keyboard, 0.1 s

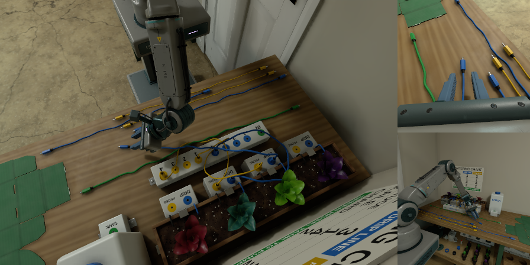R -210 669 272, -71 71 -3, -4 0 100, 28. Camera 714, 0 91 42, 100 0 0

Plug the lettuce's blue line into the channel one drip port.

> a9 f2 s1
